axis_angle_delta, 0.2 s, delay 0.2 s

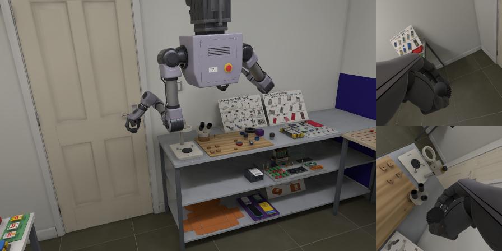R 460 -355 1212, 34 -25 -91, 10 97 -23, 33, tips 15 21 124, 22 69 125, 5 69 125, -12 43 55, -28 40 51. L 347 381 1059, 8 4 -100, 7 -100 -3, 32, tips 15 -23 124, 22 -69 125, 5 -71 125, -12 -43 56, -28 -40 51. Base. Camera -1319 721 1639, 87 -37 -33, -41 -91 -5

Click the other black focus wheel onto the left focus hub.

right position: 0.0 3.4 -3.0; rotation: 0.73 0.49 -0.48 18.6; gripper: 1.8; thumb: 0.3 3.1 -1.0; index: -0.1 -1.3 -0.4; middle: 0.0 -1.8 -0.7; ring: 0.0 -0.1 0.0; little: 0.0 -0.1 0.0
left position: 2.1 -4.8 -1.3; rotation: -0.67 -0.44 -0.60 19.4; gripper: 1.8; thumb: 0.5 -4.1 -1.8; index: -0.2 2.2 -0.7; middle: 0.0 2.2 -0.9; ring: 0.0 0.0 0.0; little: 0.0 0.0 0.0
base: 0.0 0.0 0.0
